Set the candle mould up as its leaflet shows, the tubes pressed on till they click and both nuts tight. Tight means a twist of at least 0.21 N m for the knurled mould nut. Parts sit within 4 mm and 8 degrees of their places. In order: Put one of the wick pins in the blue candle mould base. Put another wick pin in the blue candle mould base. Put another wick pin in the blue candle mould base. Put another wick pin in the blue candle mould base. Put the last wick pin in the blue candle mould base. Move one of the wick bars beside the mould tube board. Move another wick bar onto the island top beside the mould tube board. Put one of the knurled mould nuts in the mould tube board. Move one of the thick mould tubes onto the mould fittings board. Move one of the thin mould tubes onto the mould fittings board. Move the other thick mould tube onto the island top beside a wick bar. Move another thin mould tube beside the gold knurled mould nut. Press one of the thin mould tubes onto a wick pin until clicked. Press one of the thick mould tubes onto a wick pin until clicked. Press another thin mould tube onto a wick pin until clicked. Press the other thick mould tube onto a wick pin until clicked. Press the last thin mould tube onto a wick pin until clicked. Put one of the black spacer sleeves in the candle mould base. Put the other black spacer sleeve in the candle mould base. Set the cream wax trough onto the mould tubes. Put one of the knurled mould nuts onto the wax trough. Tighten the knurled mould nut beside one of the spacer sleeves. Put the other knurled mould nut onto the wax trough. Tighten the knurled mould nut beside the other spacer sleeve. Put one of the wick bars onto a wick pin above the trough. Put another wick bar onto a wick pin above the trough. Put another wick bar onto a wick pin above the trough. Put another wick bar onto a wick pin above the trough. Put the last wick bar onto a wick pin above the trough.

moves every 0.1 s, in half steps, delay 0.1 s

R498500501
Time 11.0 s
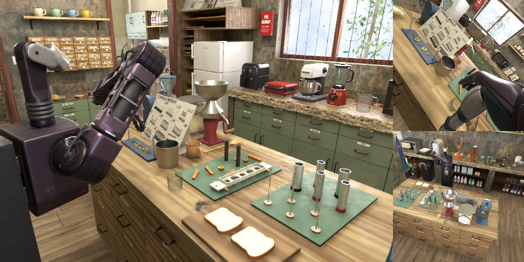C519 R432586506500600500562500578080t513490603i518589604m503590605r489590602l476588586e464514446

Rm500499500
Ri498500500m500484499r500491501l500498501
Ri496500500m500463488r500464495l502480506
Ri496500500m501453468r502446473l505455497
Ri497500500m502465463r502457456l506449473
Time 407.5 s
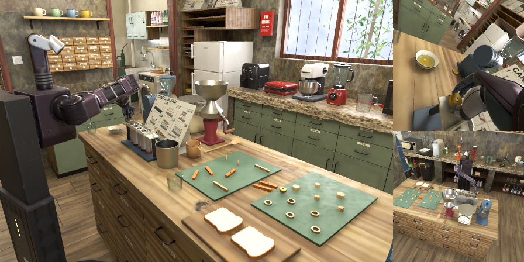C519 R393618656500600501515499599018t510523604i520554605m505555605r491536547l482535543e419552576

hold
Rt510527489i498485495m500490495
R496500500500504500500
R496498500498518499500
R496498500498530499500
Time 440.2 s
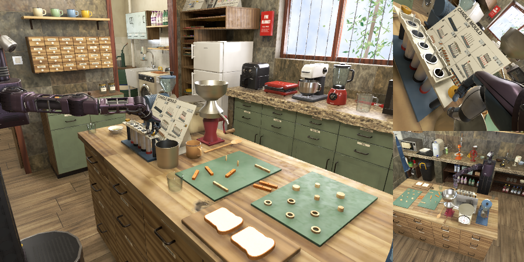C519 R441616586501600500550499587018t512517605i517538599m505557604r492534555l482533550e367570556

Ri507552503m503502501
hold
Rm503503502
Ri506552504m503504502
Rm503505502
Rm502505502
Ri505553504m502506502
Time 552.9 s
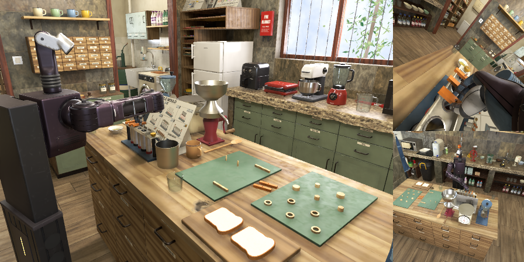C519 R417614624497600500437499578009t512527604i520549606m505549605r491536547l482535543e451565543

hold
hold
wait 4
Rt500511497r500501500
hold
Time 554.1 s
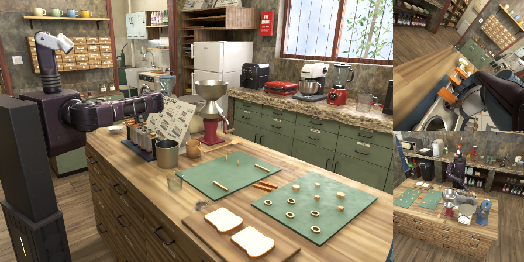C519 R417615624497600500437499578010t511526604i519549606m505549605r491536547l482535542e451565543

R496508500
R498508499
hold
hold
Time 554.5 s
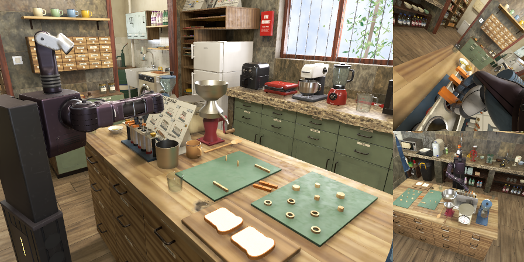C519 R417616624497600500437499578009t511526604i519548605m505549605r491536547l482535542e451566543

R498498499
Rt503511497
hold
R496500499
hold
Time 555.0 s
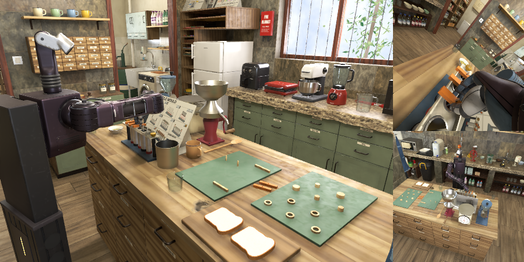C519 R417616624497600500437499578010t512526604i519548605m505549605r491536547l482535542e451566543

hold
R496494499501502496500
R494488498505504493500
R494488498505504493500
hold
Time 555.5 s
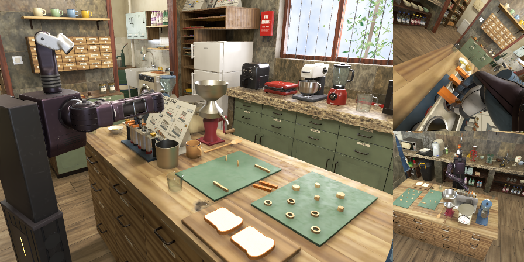C519 R417615624500600501438499579010t512526604i519549606m505549605r491536547l482535542e451565543

hold
hold
hold
R496498499
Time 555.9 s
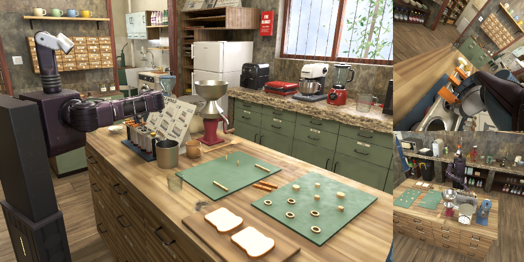C519 R417615624501600502439499579010t512526604i519549606m505549605r491536547l482535542e452564543

hold
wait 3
R497502501497500503500
R497504501
R497506501497498501500
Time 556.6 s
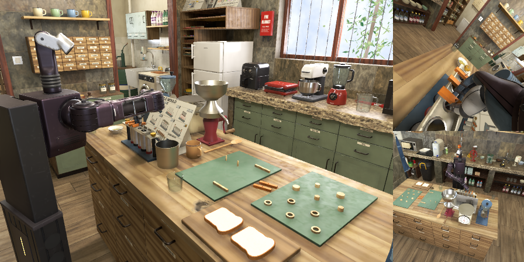C519 R416615624500600501439499579010t512526604i519549606m505549605r491536547l482535542e452564543

R498506499498498499500
R496508499
R496506499
hold
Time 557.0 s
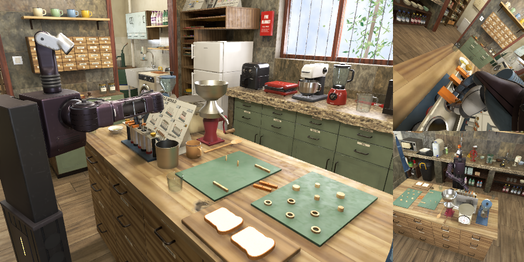C519 R416616624500600500438500579010t512526604i519549606m505549605r491536547l482535542e451565543

hold
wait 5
Rt501509498i500496499m500496499
Rt500503500i500498500m500499500
Rt500499500i500501500m500501500
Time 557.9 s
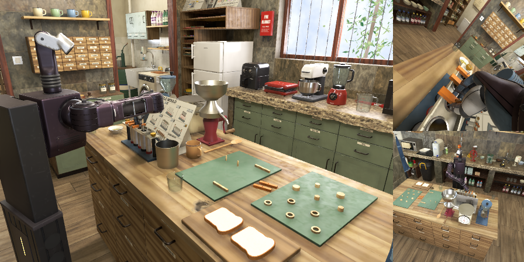C519 R417616624500600500438500579010t512526605i520549606m505549606r491536547l482535542e451565543

Rt500497500i499503500m500503500
Rt500495499i500505499m500505499
Ri500504500
Rt501499500i500504500m500504500r500500501l500499501
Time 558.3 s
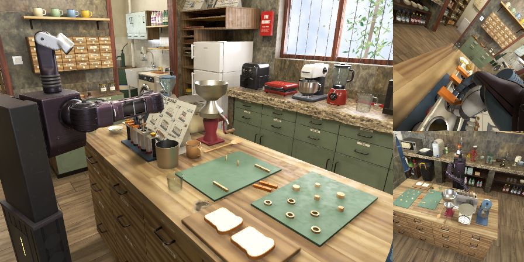C519 R417616624500600500438500579018t511522604i520552605m505553605r491536547l482535542e451565543

Rt501501500r500498505l500498504
Rr500499503l500499503
Rr500498505l500500504
R498494499r500499504l501500503
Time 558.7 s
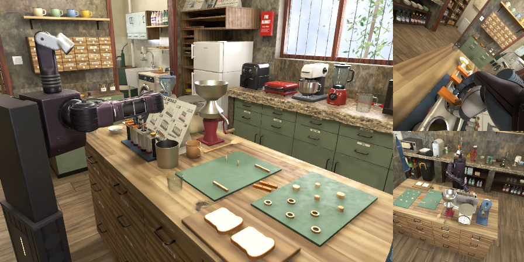C519 R417616624500600500438500579020t512522604i519555606m505555605r491535551l481534546e451565543

R498476499r500499504l501499503
R498458499l501499502
R496440499
R496434499l500500501
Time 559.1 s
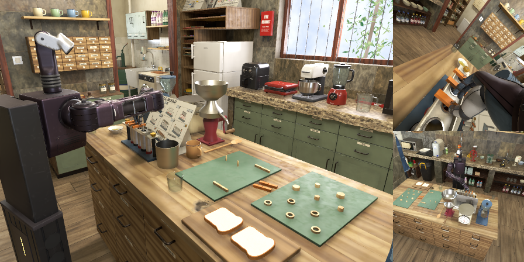C519 R417611624500600500438500579020t512522604i519556606m505555606r492534555l482533549e451563543

R496438500
R496452500e496468500
R496472499
hold
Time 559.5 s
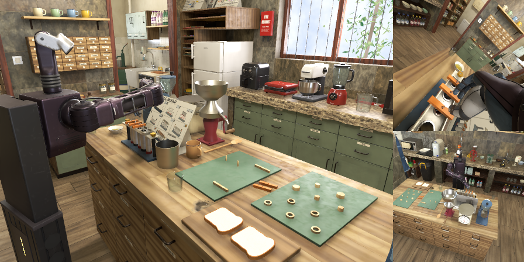C519 R416600624500600500438500579020t512522604i519556606m505555606r492534555l482533550e451557543

hold
hold
hold
B499498500
B497492502
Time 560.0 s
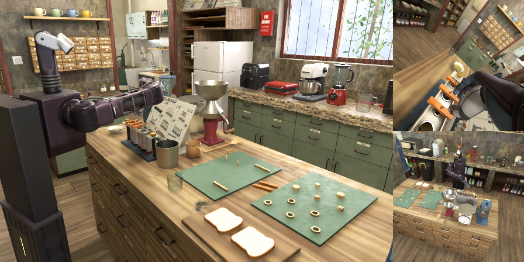C519 R416600624500600500438500579020t512522604i519556606m505555606r492534555l482533550e451556543

B494482504
B490473506
B487464508
B485457509
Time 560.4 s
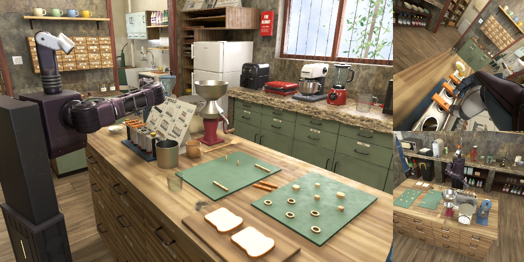C519 R418600619500600499437500578020t512522604i519556606m505555606r492534555l482533550e454556538

B482450511
B480445512
B479440513
B479438513
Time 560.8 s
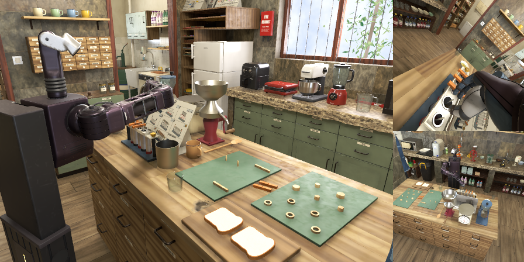C519 R427600602500600499435500576020t512522604i519556606m505555606r492534555l482533550e465556523

B478437514
B478437514
B478438514
B479441513
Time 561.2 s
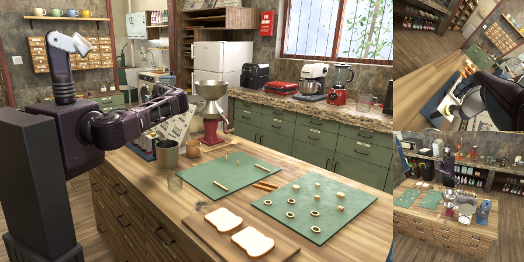C519 R440600582500600500432500573020t512522604i519556606m505555606r492534555l482533550e480556504

B481446512
B483452510
B485459509
B488468507
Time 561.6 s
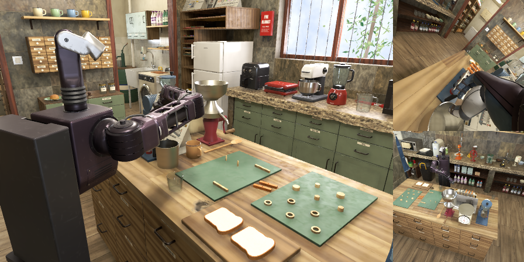C519 R451600564500600500429500571020t512522604i519556606m505555606r492534555l482533550e494556488

B492476505
B495485503
hold
hold
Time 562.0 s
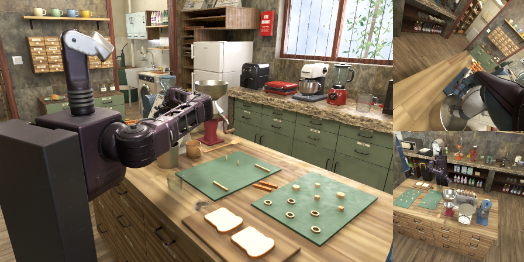C519 R456600556500600500428500570020t512522604i519556606m505555606r492534555l482533550e501556481

hold
hold
hold
hold
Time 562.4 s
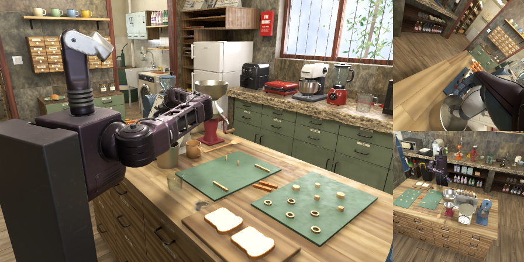C519 R456600556500600500428500570020t512522604i519556606m505555606r492534555l482533550e501556481

hold
hold
R522510489500510500500t500497501i500504500m500504500
R552520476500520500500
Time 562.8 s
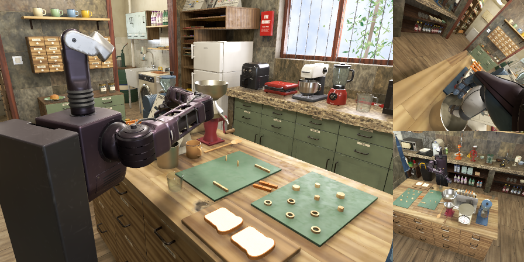C519 R456600556500600500428500570020t512522604i519556606m505555606r492534555l482533550e501556481

R585532462500530500500t500498500
R600540455500536500500e572498435
R608544452500540500500
R611544451500540500500
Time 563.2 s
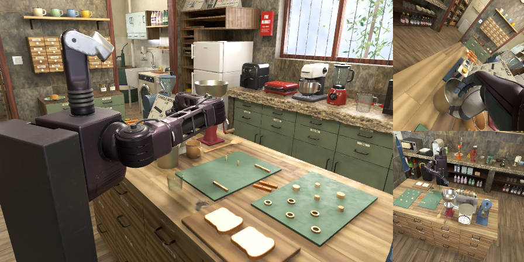C519 R471606550500600500442500581027t512520605i519559606m505559606r492534555l482533550e512556472

R614546451498542499500
R614546451498542499500
R611546451498542499500e543508430
R611544451501540498500e537506432
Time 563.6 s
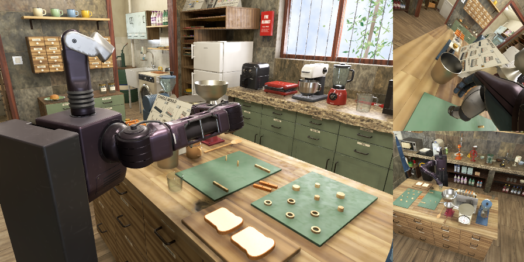C519 R493614541499600500467500594027t512520604i519559606m505559606r492534555l482533550e524558458

R612544450501542498500
R614544451500542500500
R614546451498542499500
R613546452498542499500
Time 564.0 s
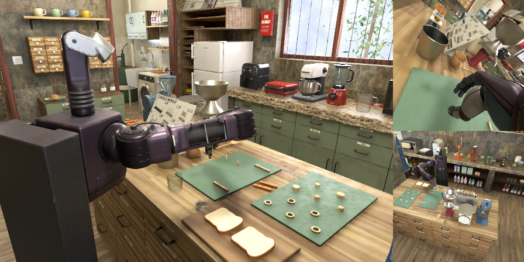C519 R518624530499600500498500600027t512520604i519559606m505559606r492534555l482533550e532562442

R613546452499542497500e515518456
R613544452501542498500e510516460
R612544450501542498500e508516468
R612544450500540500500
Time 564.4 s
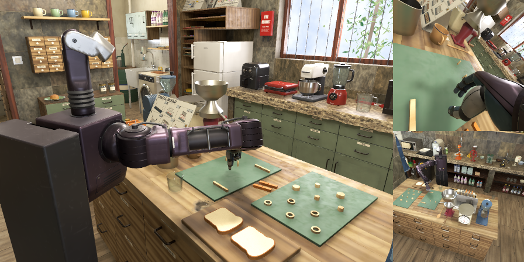C519 R538632522500600500522500598027t512520604i519559606m505559606r492534555l482533550e534565436

R608544452498540499500
R601540457501538498500
R581530465501530498500
R557520474501522498500
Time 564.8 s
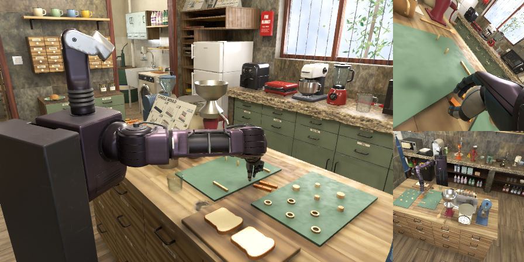C519 R559641512499600500547500588027t512520604i519559606m505559606r492534555l482533550e534569432

R530510487499512497500
R512504495
hold
hold
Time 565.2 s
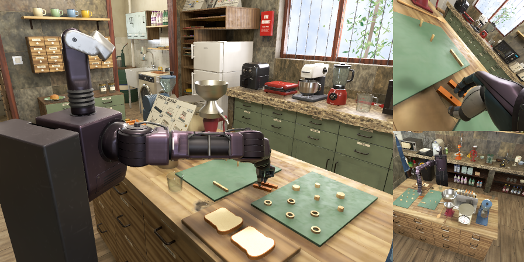C519 R567644509500600500556500583027t512520604i519559606m505559606r492534555l482533550e534571432

hold
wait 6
R503512511t501503499i500497499m500498499
R507526520500498500500t501508499i500495499m500496499r500500499l500500499
R507536520t500502500i500498500m500499500r500500501l501500500
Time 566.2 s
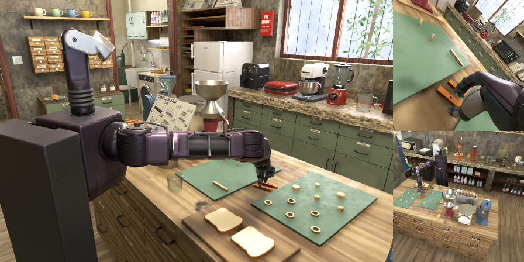C519 R568645509500600500556500583026t512520604i519559605m505559605r492534555l482533550e534572433

R504536509500498500500t500505500i500498500m500498500r500500499l500500499
R499524502t500497500i500501500m500501500r500500501l500500501
Rt500498500m500499500
R496498498
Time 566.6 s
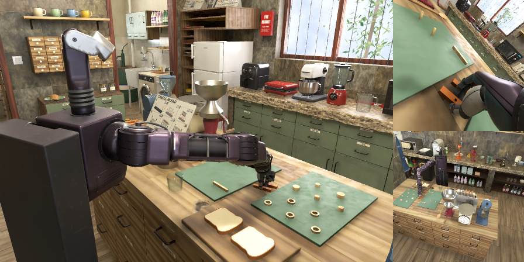C519 R569652512500600500555500584018t513525604i519556605m505557605r492534555l482533549e532577438

hold
Ri500499500
Rt500503500i500496500m500496500
hold
Ri500496500m500495500
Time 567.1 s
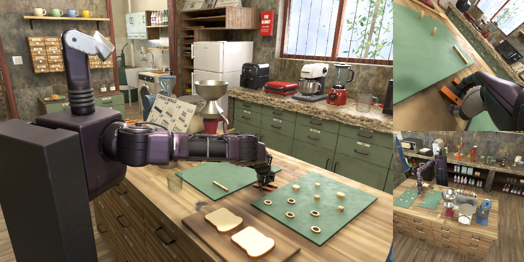C519 R569652512500600500555500584020t513523604i519556605m505555605r492534556l482533550e532577438

Rt500503500i500496500m500495500
Ri500496500m500495500
Rt500501500i500496500m500495500
Ri501500500m500499500
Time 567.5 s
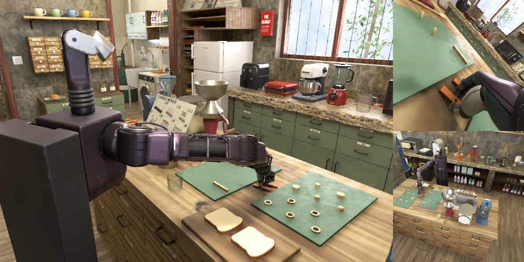C519 R569652512500600500555500584012t513526604i520551605m505550605r492534556l482533550e532577438

Rt500506498i500499499m500498498r500500499l500500499
Rt501511497i499497499m500497498r500500497l501500498
Ri499496499m500496498
Rm500495498l501500498
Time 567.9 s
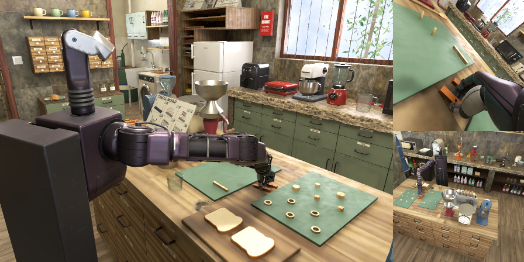C519 R569652512500600500555500584011t513527604i520550605m505549605r492534555l482533549e532577438

Ri499495499r500500498l501500498
Ri499495498r500500498
Rr500500498l500500498
hold
R498492499r500500498l500500498
